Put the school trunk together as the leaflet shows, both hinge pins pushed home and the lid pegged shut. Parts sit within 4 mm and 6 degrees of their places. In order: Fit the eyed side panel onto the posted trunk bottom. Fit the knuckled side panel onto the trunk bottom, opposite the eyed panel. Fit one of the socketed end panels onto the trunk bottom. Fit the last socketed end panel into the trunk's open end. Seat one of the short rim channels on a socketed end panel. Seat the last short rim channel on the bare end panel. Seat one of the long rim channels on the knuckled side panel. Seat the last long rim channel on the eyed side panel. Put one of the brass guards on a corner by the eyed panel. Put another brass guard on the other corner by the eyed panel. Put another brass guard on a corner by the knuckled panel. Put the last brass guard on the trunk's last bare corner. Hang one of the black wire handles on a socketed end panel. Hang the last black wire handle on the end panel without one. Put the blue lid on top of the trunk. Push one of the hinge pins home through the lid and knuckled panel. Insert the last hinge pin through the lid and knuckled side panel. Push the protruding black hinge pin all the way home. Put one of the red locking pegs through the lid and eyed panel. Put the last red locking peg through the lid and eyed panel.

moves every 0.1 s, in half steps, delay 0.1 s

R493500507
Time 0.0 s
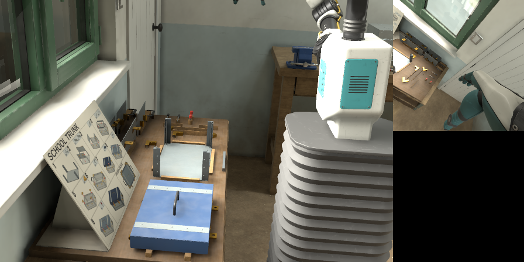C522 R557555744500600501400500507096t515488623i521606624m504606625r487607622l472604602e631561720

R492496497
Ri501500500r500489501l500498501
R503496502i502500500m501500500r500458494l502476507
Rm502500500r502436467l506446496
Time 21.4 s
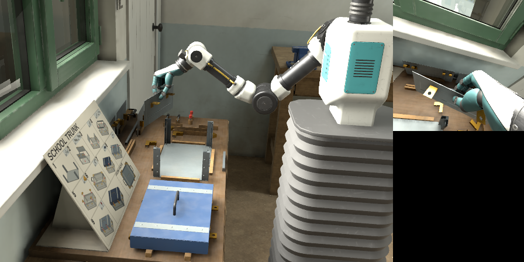C522 R469638664483594471406493534000t515541624i524553625m506553625r491538560l480538554e568633656

hold
B497499505
B492497516
B486494529
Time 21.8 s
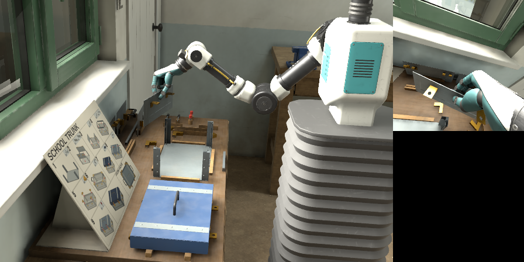C522 R469638663483594470406493533000t515541624i524553625m506553625r491538560l480538554e568633655

B480491541
B475489553
B471487561
B468484570
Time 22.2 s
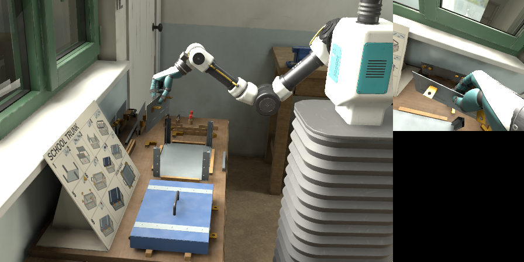C522 R471637644487594469402493520000t515541624i524553625m506553625r491538560l480538554e569633651

B467483574
B466483579
B467484582
B468484582
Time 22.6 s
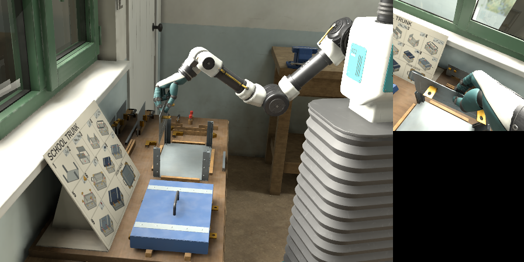C522 R477637621493594466400493502000t515541624i524553625m506553625r491538560l480538554e572633648

B471485579
B474486572
B477488563
B480489553
